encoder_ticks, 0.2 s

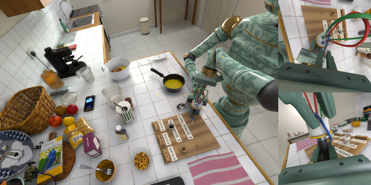R joints 51 21 -82 103 -36 -28 -84, 467 126 75, 57 82 0, 82 -57 0, 23. L joints 112 17 -99 116 120 -122 29, 442 70 160, 42 25 -87, 87 -39 31, 12. Torso joints 341. Base. Camera 761 453 736, -3 -66 -75, -96 22 -16
2625,2282,1112,3222,1637,1727,1098,23,3319,2237,923,3367,3412,663,2381,12,341,0,0,2048

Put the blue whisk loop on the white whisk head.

2625,2282,1112,3222,1638,1727,1097,0,3306,2245,920,3370,3389,667,2378,12,341,0,0,2048
